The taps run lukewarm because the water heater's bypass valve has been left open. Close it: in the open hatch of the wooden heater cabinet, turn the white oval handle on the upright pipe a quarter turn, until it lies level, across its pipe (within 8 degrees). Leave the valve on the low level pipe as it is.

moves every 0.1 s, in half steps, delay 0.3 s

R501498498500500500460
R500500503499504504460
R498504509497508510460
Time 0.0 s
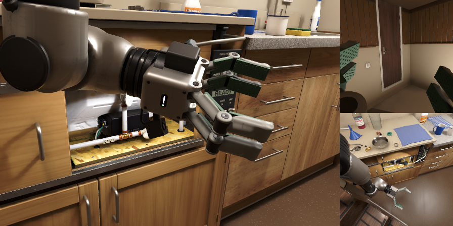C520 R531527328596519481524468591112

R498508519493514518500
R495512525494520526460
R491514529495526535472
R488516534497530541500
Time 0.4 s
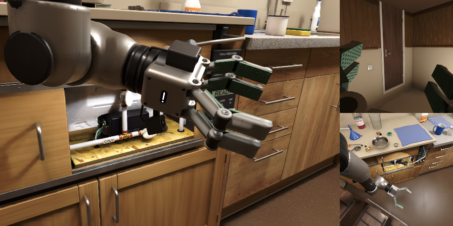C520 R531529330593525474532472591084

R483516540503530547500
R482516544510528547500
R482516544516526547500
R482518547520522548500
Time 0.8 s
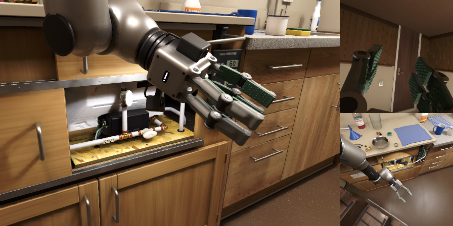C520 R529533338575549456556487582056

R482518547523518548500
R485520547526516547500
R486522545530514545500
R486524543533514545500
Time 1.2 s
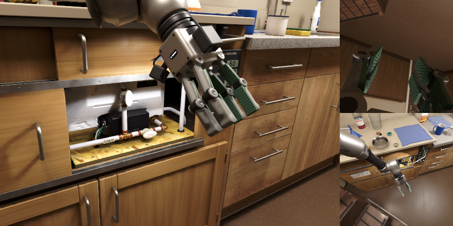C520 R525537348545577455571499570056

R486526543533512545500
R483530543534510544500
R480532543534508544500
R480532543536506545500
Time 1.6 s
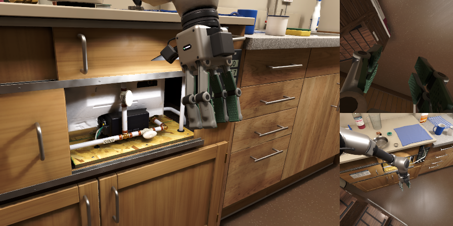C520 R522543359513596473577507563056

R477530546537504543500
R473528548538504542500
R472524550541504542500
R471522554541504542500
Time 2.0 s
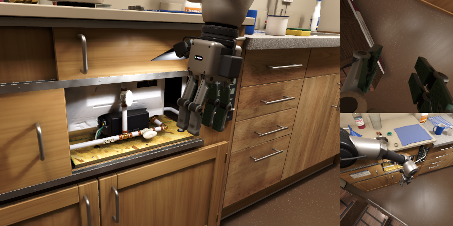C520 R517550370482598500576514563056

R470518555542504540500
R470516558543504538500
R469510560545504537500
R469508560545504537500
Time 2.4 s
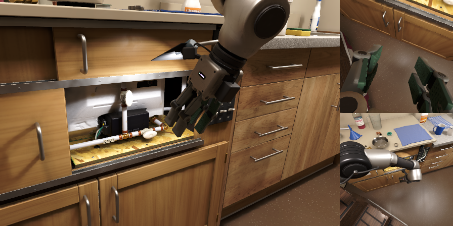C520 R511555383456585529574516566056

R468506561546504535500
R468504561546504535500
R468502561547506534500
R465502562547506534500
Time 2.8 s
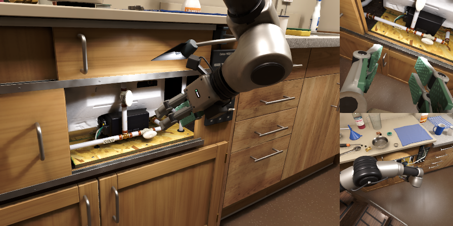C520 R505557398439557554572511569056

R465502554544506531500
R467502546540508527500
R473500532531506523500
R479500522522504518500
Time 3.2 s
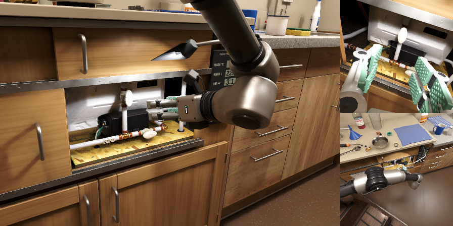C520 R498558413432521570573503569056

R488500511512504510500
hold
hold
hold
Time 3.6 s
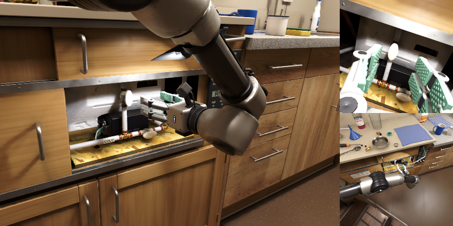C520 R494558420434501575575500566056

hold
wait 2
R499496494
hold
hold
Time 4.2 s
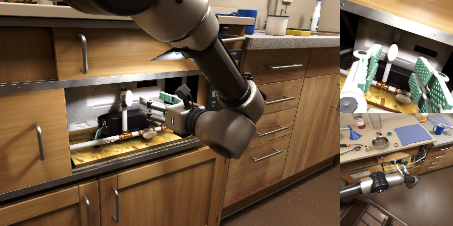C520 R494558419434501575575500566056

R499496502
R490500510502498501500
R478504521
R462508533
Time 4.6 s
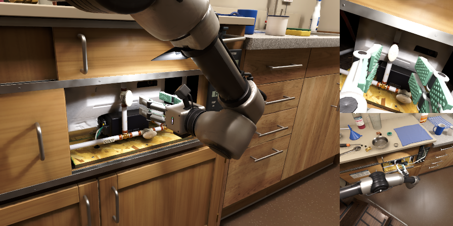C520 R494558419434501575575500566056

R453508544
R449508549503500500500
R451506550
R457504542
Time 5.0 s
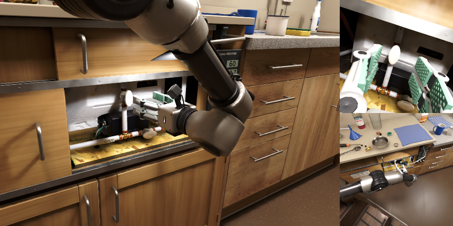C520 R486560426433500575575500567056

R468500533
R478498521
R484496513500500500460
R492496506500500500460
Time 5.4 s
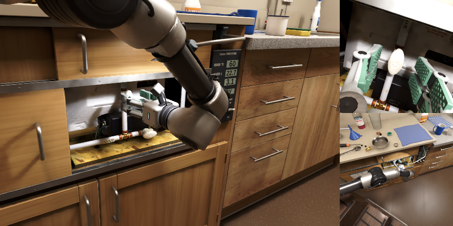C520 R477561436433499575575499567056

R497496503500500500460
R500496500500500500460
R501496498500500500464
hold
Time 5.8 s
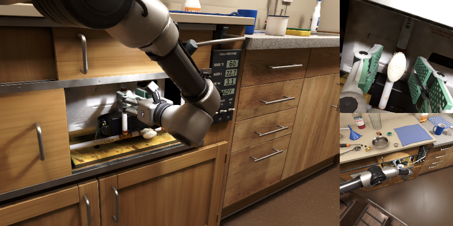C520 R475561439433499574574499567047

hold
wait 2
R501496498491500511500
R501496498477500525500
R501496498461500541500
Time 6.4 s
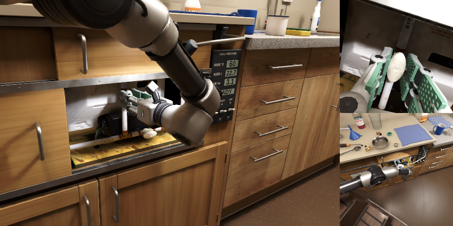C520 R475561439433499575575499567025

R501496498451498553500
R501496498441498563500
R501496498433498572500
R500496497430498575500
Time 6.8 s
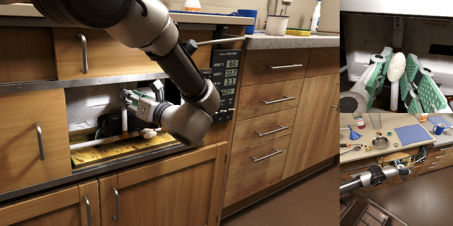C520 R475561439434499575569537562025

R500496497432498573500
R500496497439498564500
R500496497450498555500
R500496497463498539500
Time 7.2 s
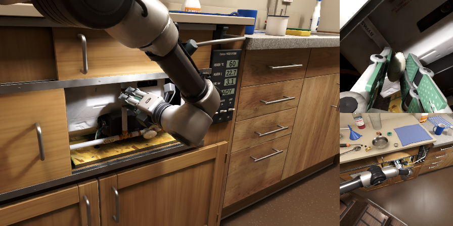C520 R475562439434499575532590530025

R500496497474498525531
R500496497484498516500
R500496497491500508500
hold
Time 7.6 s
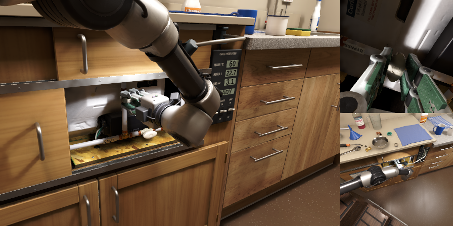C520 R475562439434499575501600503025

hold
hold
hold
hold
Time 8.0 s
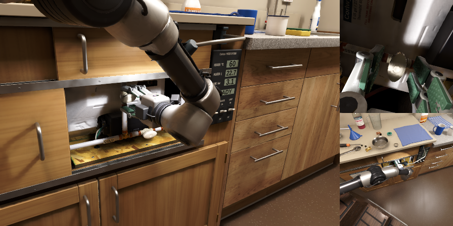C520 R475561439434500575498600499056

hold
R509496489
R522496477
R536496460
R546498447
R553498442
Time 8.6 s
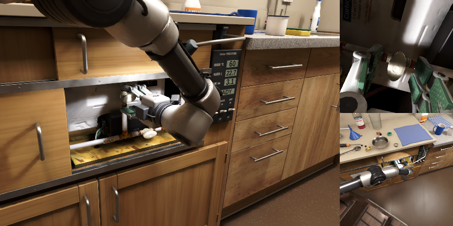C520 R476561437434500575498600499056

R553496442
R546496447
R540498455
R531498466
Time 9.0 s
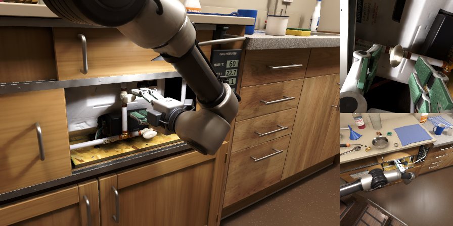C520 R486562426434500575498600499056

R522496477
R510496488
hold
R500498497
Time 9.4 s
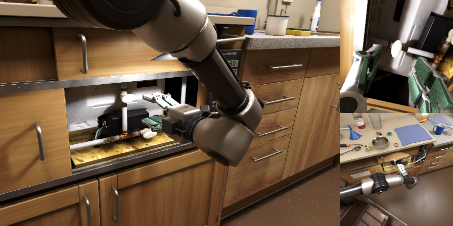C520 R494561417434500575498600499056

hold
hold
hold
hold
